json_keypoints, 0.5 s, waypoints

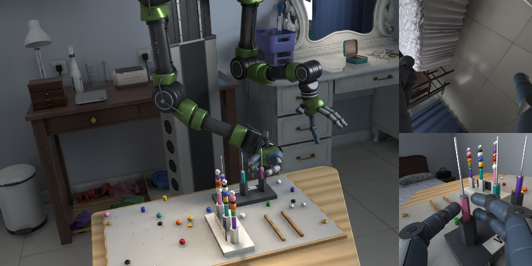R 518 -184 85, 59 -81 0, -81 -58 -3, 14, tips 0 -15 146, 12 16 147, -12 17 146. L 438 224 68, 66 0 -76, -75 6 -65, 126, tips 0 75 145, 12 -74 147, -12 -74 147. Base. Camera 1346 -957 670, -77 52 -37, 59 81 -9
{"right": {"points": [447.9, -86.6, 84.9, 531.9, -173.9, 85.9, 504.3, -193.9, 85.0], "thumb": [0.0, -15.1, 145.6], "index": [11.5, 15.6, 146.8], "middle": [-11.5, 16.6, 146.2]}, "left": {"points": [359.3, 224.9, 158.3, 382.8, 228.5, 19.9, 493.0, 220.3, 115.4], "thumb": [0.0, 75.2, 145.4], "index": [11.5, -74.1, 146.5], "middle": [-11.5, -74.1, 146.5]}, "base": [0.0, 0.0, 0.000]}

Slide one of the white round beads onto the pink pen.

{"right": {"points": [437.7, -61.8, 131.1, 518.5, -151.7, 121.8, 489.2, -171.0, 119.4], "thumb": [0.0, -16.6, 145.6], "index": [11.5, 15.2, 146.7], "middle": [-11.5, 16.7, 146.1]}, "left": {"points": [359.0, 225.2, 158.6, 382.5, 228.2, 20.1, 492.7, 220.4, 115.6]}, "base": [0.0, -0.1, 0.000]}
